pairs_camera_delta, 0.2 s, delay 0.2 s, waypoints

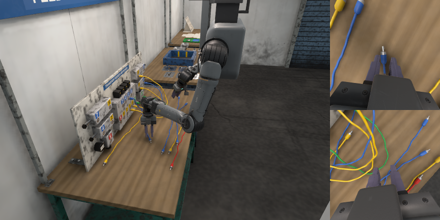R 76 -108 1637, -29 56 78, 80 -31 52, 26. L -99 158 1396, 3 98 17, -100 4 -2, 24. Base. Camera 871, -2 -87 -49

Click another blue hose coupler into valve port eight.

R: position x=+0 y=-1 z=+0 rotation rx=+0.4 ry=+0.2 rz=-0.1 | L: position x=+1 y=+16 z=+9 rotation rx=-2.6 ry=-11.4 rz=-6.4 | base forward=+1 left=+0 turn_left=+0.1
